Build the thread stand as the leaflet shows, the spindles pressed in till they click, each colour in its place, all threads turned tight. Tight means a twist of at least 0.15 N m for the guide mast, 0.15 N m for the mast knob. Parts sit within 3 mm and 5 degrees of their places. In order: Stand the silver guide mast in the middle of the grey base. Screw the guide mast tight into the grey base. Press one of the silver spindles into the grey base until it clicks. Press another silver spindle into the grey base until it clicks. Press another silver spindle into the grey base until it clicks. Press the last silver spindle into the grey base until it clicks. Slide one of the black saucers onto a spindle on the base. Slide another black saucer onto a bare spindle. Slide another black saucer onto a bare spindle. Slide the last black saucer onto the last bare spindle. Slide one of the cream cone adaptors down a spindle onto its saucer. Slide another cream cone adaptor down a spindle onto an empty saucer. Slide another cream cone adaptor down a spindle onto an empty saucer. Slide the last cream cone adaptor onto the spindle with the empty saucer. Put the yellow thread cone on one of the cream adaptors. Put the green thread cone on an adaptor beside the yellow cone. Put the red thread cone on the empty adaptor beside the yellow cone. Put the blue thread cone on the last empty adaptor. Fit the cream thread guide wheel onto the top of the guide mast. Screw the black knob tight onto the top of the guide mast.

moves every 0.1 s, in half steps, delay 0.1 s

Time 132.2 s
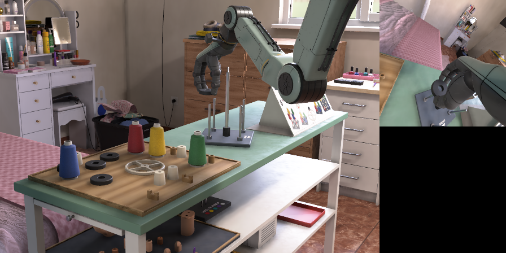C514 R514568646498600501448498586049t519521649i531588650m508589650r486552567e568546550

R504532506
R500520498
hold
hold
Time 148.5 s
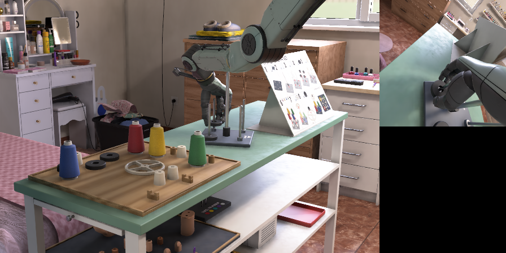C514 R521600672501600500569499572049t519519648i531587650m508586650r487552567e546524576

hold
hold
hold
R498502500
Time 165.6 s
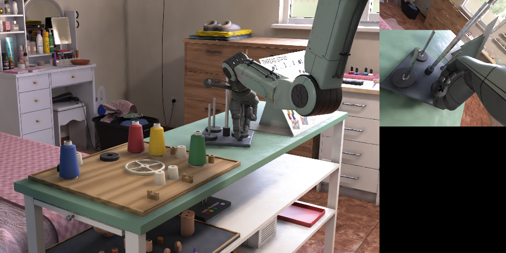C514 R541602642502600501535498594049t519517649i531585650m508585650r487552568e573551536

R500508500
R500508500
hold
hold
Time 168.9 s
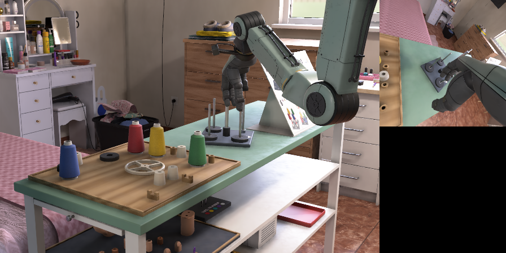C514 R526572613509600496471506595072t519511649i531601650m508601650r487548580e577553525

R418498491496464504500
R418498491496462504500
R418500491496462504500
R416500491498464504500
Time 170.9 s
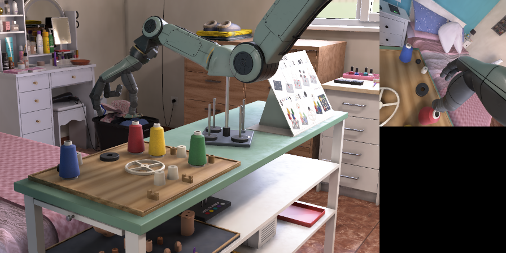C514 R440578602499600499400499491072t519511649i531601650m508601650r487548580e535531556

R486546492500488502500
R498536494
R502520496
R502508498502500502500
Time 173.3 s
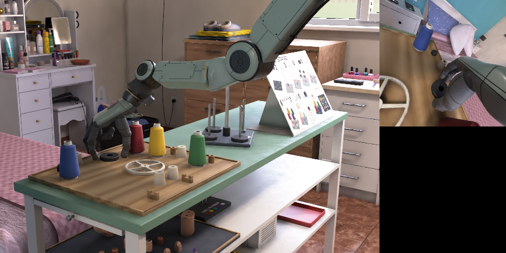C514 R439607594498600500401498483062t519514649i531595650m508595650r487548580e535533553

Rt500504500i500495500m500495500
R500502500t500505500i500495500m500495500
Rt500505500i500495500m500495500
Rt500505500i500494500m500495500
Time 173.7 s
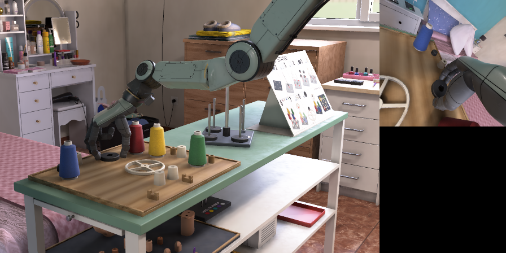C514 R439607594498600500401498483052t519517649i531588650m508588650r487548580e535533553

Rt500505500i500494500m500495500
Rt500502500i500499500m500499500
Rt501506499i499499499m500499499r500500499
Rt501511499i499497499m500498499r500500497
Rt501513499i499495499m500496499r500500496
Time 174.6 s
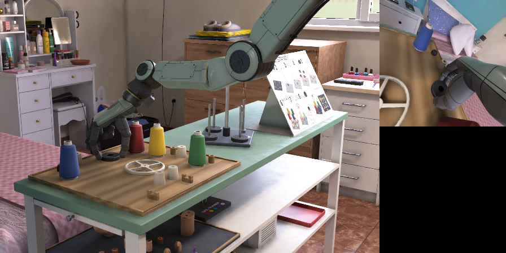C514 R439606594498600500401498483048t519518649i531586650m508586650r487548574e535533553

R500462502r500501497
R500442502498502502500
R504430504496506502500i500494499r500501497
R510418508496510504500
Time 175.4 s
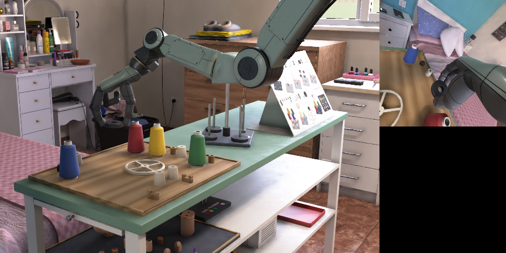C514 R444577599494600498400494496048t519518649i531585650m508586650r487551568e543537551

R559436555498524500500
R565444559500526498500
R569450561500526498500
R571456561500526498500
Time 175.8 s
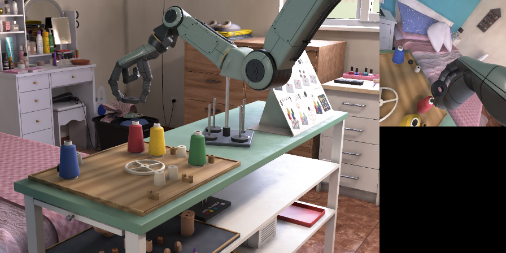C514 R457563611492600499401492516048t519518649i531585650m508586650r487551567e548539554

R571458563500528498500t502512498
R573460563500528498500
R575460563502526498500
R575462563502526498500
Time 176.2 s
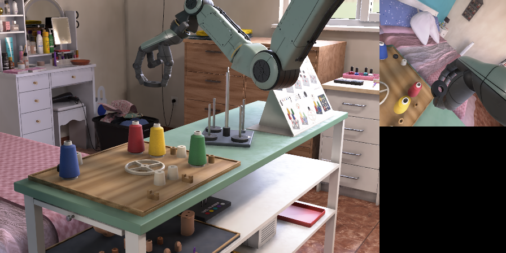C514 R476553627492600501408493538048t520518648i531585650m508586650r487551567e554539558

R575464563502528498500
R577464563502528498500
R577464561502528500500
R577466559502528500500
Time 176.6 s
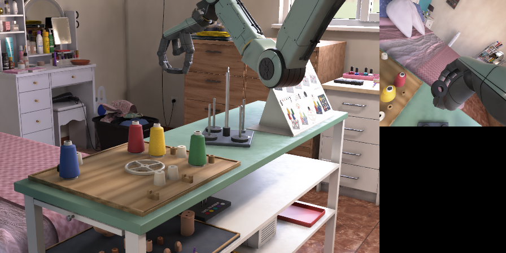C514 R491546639493600503416492554048t520518648i531585650m508586650r487551567e558538563

R577468559502528498500
R579470559504528498500
R581472559504530500500
R583476557502530500500
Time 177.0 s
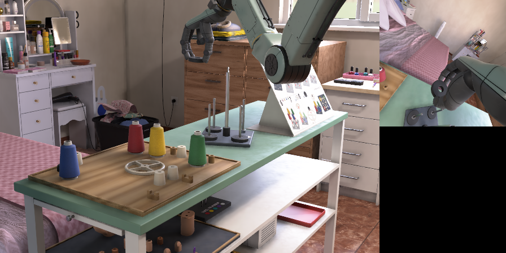C514 R508539652493600506431491571048t520518648i531585650m508586650r487551567e563536568

R583482557502530500500
R585494555502532498500
R585508549502532498500
R579534537500530498500
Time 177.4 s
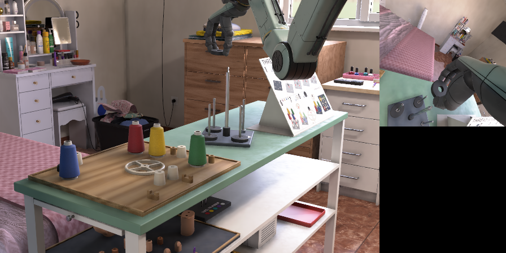C514 R527536665495599509450490586048t520518648i531585650m508586650r487551567e569535572

R570560525498528498500
R552578509496524498500
R534586496496520498500
R522584488496514496500
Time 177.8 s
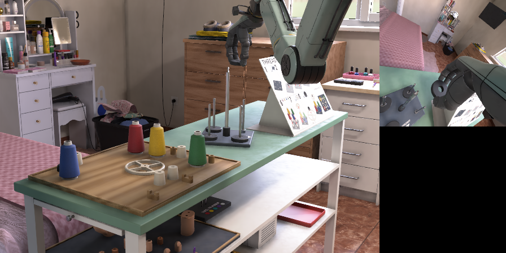C514 R541550669497600506468493594048t520518648i531585650m508586650r487551567e573540565

R514578488494510496500
R510566492496508498500
R508556494498506498500
R504546496498504500500
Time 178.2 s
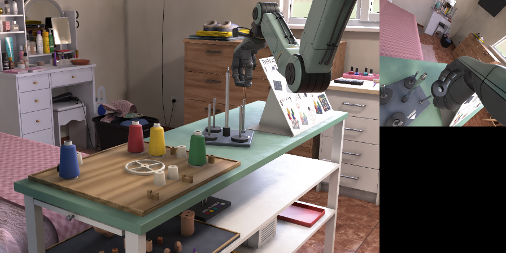C514 R545566667499600503475497597048t520518648i531585650m508586650r487551567e574543560

R502538498
R500520500
hold
hold
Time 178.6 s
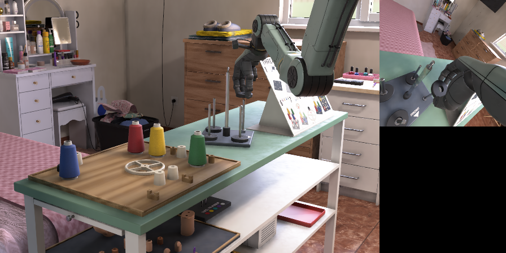C514 R545573667499600502477498597048t520518648i531585650m508586650r487551567e575544558

hold
R500502498500500498500
R500504500
R500506500500500498500
R500506500
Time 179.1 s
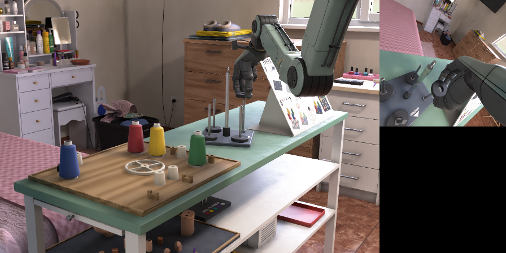C514 R545573667500600502477498597048t520518648i531585650m508586650r487551567e575544558

R500518498
R500532498m499494498
R500548500
R500558500
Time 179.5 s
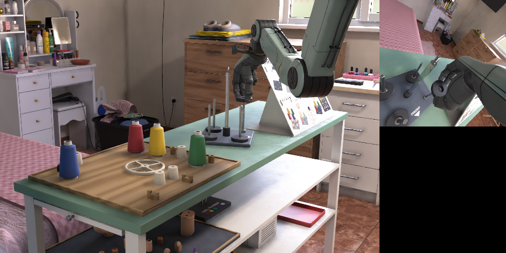C514 R545579667501600502476498597048t520518648i531585650m508586650r487551567e575544556

R500564500
R500564500
R500558500
R500548500
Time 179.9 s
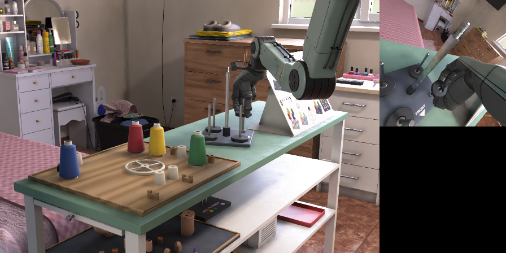C514 R545593667501600502476499597048t520518648i531585650m508586650r487551567e575545554

R500538498
R500528498t500512499
R500514500
hold
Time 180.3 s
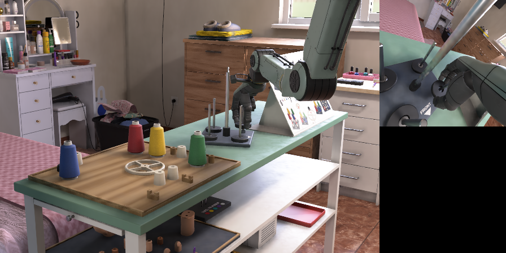C514 R545601667501600502476498597048t520518648i531585650m508586650r487551567e575546554

hold
hold
hold
R498502500
R498504500500500498500
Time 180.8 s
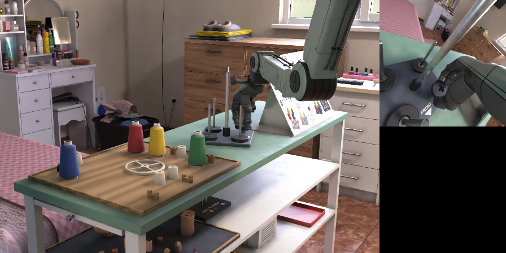C514 R545601667501600502476498597048t519518649i531585650m508586650r487551567e575546554

R498506500
R498508500
R500508500
R500506500
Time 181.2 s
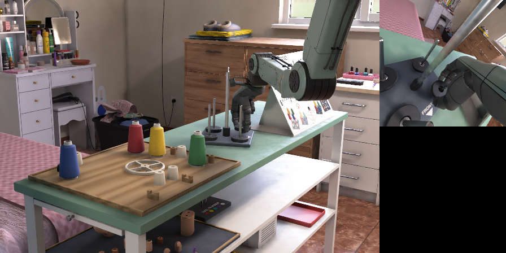C514 R545603667501600502476498597048t519518649i531585650m508586650r487551567e575546554

R500504500
R500502500
hold
hold
R500506500t500506500i499497500m500497499
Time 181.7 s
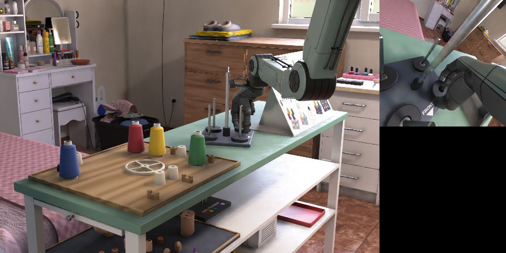C514 R545603667501600502476498597048t519518649i531585650m508586650r487551567e575546554

R500510500t500501500i500499500m500499500
R500508500t500499500i500501500m500501500
R500502500m500501500
R500494498i500502500m500501500
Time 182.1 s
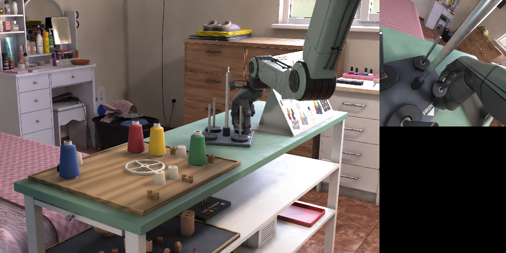C514 R545605667501600502476498597051t519516649i531586650m508587650r487551567e575545554

R500488498t500499500m500502500
R500484500t500495500i500505500m500506500r500500501
R500480500t500493500i500511500m500511500r500498506
R500476500t500492500i500513500m500512500
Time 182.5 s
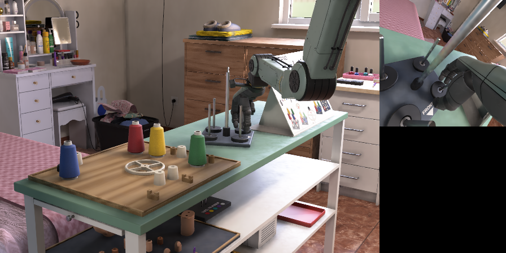C514 R545602667501600502476498597058t519514649i531590650m508591650r487551568e575546554

R500474500t500496500r500499506
R500482500t501500500i499504500r500499506
Rt501502500r500499506
Rt500503500
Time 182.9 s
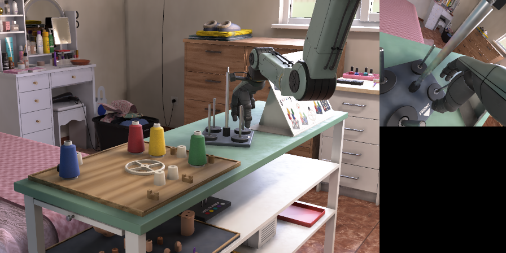C514 R545598667501600502476498597073t520509649i531601650m508601650r487548578e575546554

hold
R500496500t500502500i500499500m500498500r500500501
R500474500t500505500i500496500m500495500
R498446500500498502500t500508500i500492500m500491500
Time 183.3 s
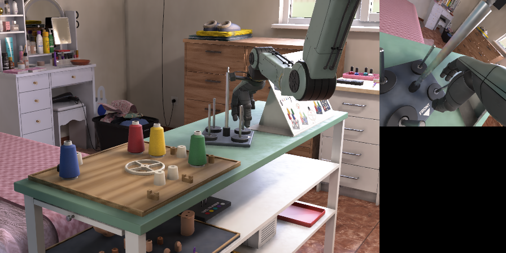C514 R545597667501600502476498597070t519512649i530601650m508600650r487548580e575546554

R492426500502498506500t500510500i500490500m500490500
R488416498504498508500t500511500i500489500m500494500
R492406496506498508500t500503500i500495500m500495500
R498398492506500508500t500503500i500496500m500496500
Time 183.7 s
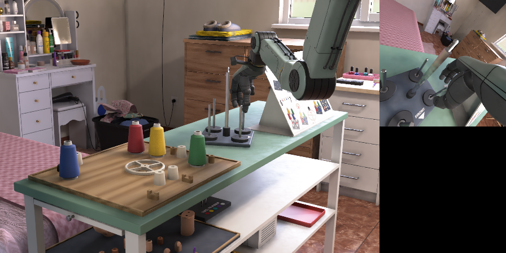C514 R543580667497600505475494597047t520523649i530589650m508590650r487548580e575545555

R502396486506500508500t500499500m500499500
R504394480508500506500t500504499i500496499m500499499r500500499
R498398470510502504500t500501500i500499500m500499500r499500500
R489402462510502504500m500499500r499500500
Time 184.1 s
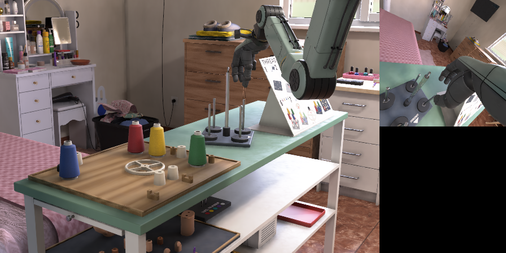C514 R543556663492599512476486596042t520525648i530585650m508588649r487548579e575545555

R475412452508502504500t500503500i500499500m500498500r500500499
R459424445506502504500t500502500i500501500m500499500r501500500
R449444431504502504500t500501500i500501500
R447464419500504502500i500501500r500500501
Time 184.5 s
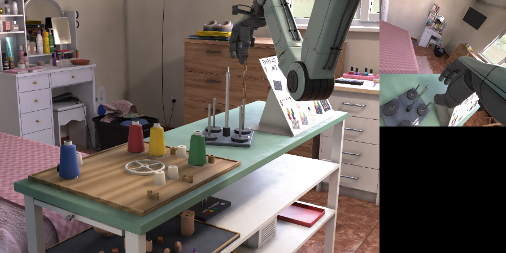C514 R536538652489597519479479595040t520527649i530585650m508586650r487548579e572546551

R447490411496506500500
R447510409494506498500
R451524409492506498500
R455534409490506498500
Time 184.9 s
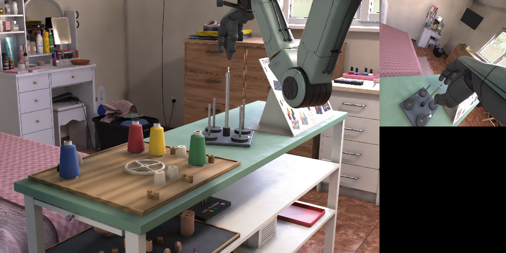C514 R525536633490598518483480597040t520526649i530586650m508586650r486548580e569549540

R457540411490504498500
R457542411490504496500
R459542411492506496500
R459544411492504498500
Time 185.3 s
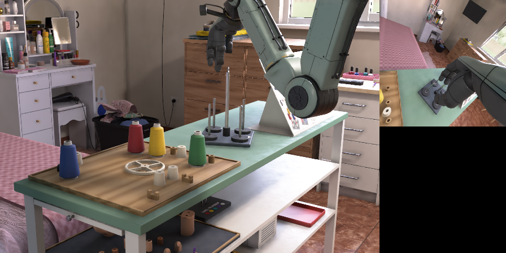C514 R516545612493599513487486598040t520526649i530586650m508586650r486548580e571552528

R461546413492504498500
R463548412492504498500
R463550414492504498500
R463550414492504496500
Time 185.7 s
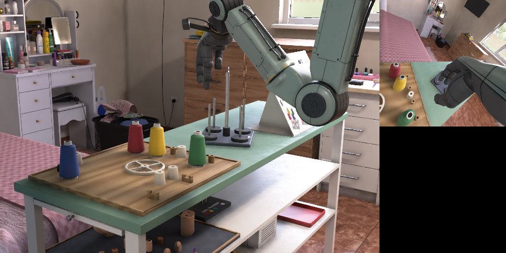C514 R507555592495599509491491599040t520526649i530586650m508586650r486548580e575553520

R465552414492504496500
R467554416492502498500
R467556418494502498500
R469554422494504498500
